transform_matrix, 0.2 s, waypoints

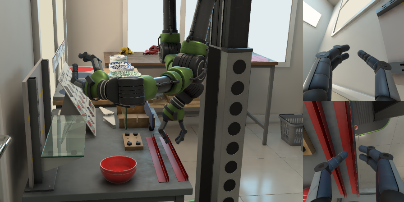R 186 162 2, 0 -1 -100, -99 17 0, 26, tips 0 -22 145, 12 21 146, -12 21 146. L 573 329 364, 30 -85 43, 70 -12 -71, 19, tips 0 19 145, 12 -18 146, -12 -18 147. Base. Camera 730 1550 591, -30 -91 -28, -95 30 2
right matrix: -0.168 -0.986 -0.002 0.186 -0.986 0.168 -0.006 0.162 0.006 0.001 -1.000 0.002; gripper: 0.026; thumb: 0.000 -0.022 0.145; index: 0.012 0.021 0.146; middle: -0.012 0.021 0.146
left matrix: -0.651 0.698 0.299 0.573 -0.514 -0.115 -0.850 0.329 -0.558 -0.707 0.434 0.364; gripper: 0.019; thumb: 0.000 0.019 0.145; index: 0.012 -0.018 0.146; middle: -0.012 -0.018 0.147
base: 0.000 0.000 0.000

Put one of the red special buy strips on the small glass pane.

right matrix: -0.168 -0.986 -0.002 0.186 -0.986 0.168 -0.005 0.160 0.006 0.001 -1.000 0.002
left matrix: -0.651 0.697 0.299 0.573 -0.514 -0.115 -0.850 0.328 -0.558 -0.707 0.433 0.365; gripper: 0.020
